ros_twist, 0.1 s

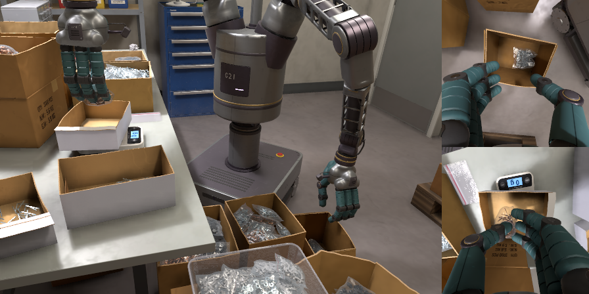R 866 -107 911, 1 0 -100, 84 55 1, 6, tips 0 -23 230, 37 2 232, 0 11 235, -37 1 232. L 224 539 325, 7 -3 -100, -63 -77 -2, 80, tips 0 55 232, 37 -53 234, 0 -53 234, -37 -53 234. Camera 1512 672 1239, -78 -42 -46, -49 87 3

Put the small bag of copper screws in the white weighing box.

right_twist: {linear: {x: 0.001, y: 0.001, z: -0.099}, angular: {x: 0.00, y: 0.00, z: 0.00}}
right_gripper: {position: 0.001}
right_thumb: {thumb_x: 0.000, thumb_y: 0.000, thumb_z: 0.000}
right_index: {index_x: 0.000, index_y: 0.000, index_z: 0.000}
right_middle: {middle_x: 0.000, middle_y: 0.000, middle_z: 0.000}
right_ring: {ring_x: 0.000, ring_y: 0.000, ring_z: 0.000}
left_twist: {linear: {x: 0.000, y: 0.000, z: 0.000}, angular: {x: 0.00, y: 0.00, z: 0.00}}
left_gripper: {position: 0.080}
left_thumb: {thumb_x: 0.000, thumb_y: 0.000, thumb_z: 0.000}
left_index: {index_x: 0.000, index_y: 0.000, index_z: 0.000}
left_middle: {middle_x: 0.000, middle_y: 0.000, middle_z: 0.000}
left_ring: {ring_x: 0.000, ring_y: 0.000, ring_z: 0.000}
